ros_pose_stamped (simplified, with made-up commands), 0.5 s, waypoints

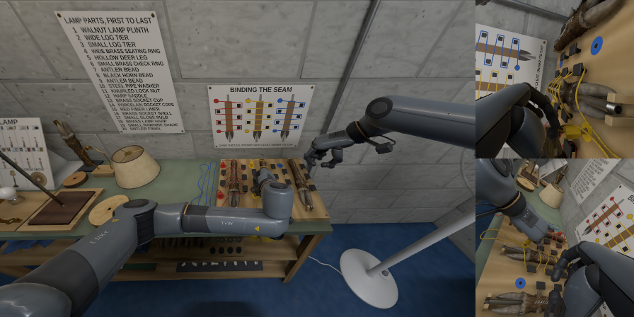R 531 -271 924, 0 0 -100, 45 90 0, 4, tips 18 32 107, 25 60 109, 6 44 75, -13 40 67. L 537 -66 813, 41 50 -77, -86 48 -14, 0, tips 16 -40 108, 24 -50 109, 6 -45 63, -14 -43 56. Base. Head 0 40. Camera 135 0 1286, 77 0 -64, 0 -100 0
right_pose: {position: {x: 0.5310, y: -0.2711, z: 0.9235}, orientation: {x: 0.229, y: 0.973, z: 0.002, w: 0.001}}
right_gripper: {position: 0.0040}
right_thumb: {thumb_x: 0.0176, thumb_y: 0.0317, thumb_z: 0.1073}
right_index: {index_x: 0.0252, index_y: 0.0604, index_z: 0.1089}
right_middle: {middle_x: 0.0056, middle_y: 0.0439, middle_z: 0.0748}
right_ring: {ring_x: -0.0131, ring_y: 0.0399, ring_z: 0.0665}
left_pose: {position: {x: 0.5366, y: -0.0659, z: 0.8128}, orientation: {x: -0.496, y: 0.798, z: 0.111, w: 0.324}}
left_gripper: {position: 0.0000}
left_thumb: {thumb_x: 0.0163, thumb_y: -0.0401, thumb_z: 0.1077}
left_index: {index_x: 0.0241, index_y: -0.0496, index_z: 0.1091}
left_middle: {middle_x: 0.0056, middle_y: -0.0451, middle_z: 0.0633}
left_ring: {ring_x: -0.0136, ring_y: -0.0430, ring_z: 0.0564}
base: {forward: 0.0000, left: 0.0000, turn_left: 0.000}
head: {pan: -0.001, tilt: 0.697}

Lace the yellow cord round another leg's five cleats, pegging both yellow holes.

right_pose: {position: {x: 0.5310, y: -0.2715, z: 0.9233}, orientation: {x: 0.229, y: 0.973, z: 0.002, w: 0.001}}
right_gripper: {position: 0.0042}
right_thumb: {thumb_x: 0.0175, thumb_y: 0.0319, thumb_z: 0.1072}
right_index: {index_x: 0.0251, index_y: 0.0605, index_z: 0.1089}
right_middle: {middle_x: 0.0056, middle_y: 0.0434, middle_z: 0.0753}
right_ring: {ring_x: -0.0132, ring_y: 0.0399, ring_z: 0.0666}
left_pose: {position: {x: 0.5384, y: -0.0654, z: 0.8069}, orientation: {x: -0.496, y: 0.800, z: 0.110, w: 0.318}}
left_thumb: {thumb_x: 0.0180, thumb_y: -0.0472, thumb_z: 0.1040}
left_index: {index_x: 0.0232, index_y: -0.0430, index_z: 0.1043}
left_middle: {middle_x: 0.0056, middle_y: -0.0451, middle_z: 0.0632}
left_ring: {ring_x: -0.0134, ring_y: -0.0430, ring_z: 0.0563}
base: {forward: 0.0001, left: 0.0000, turn_left: 0.000}
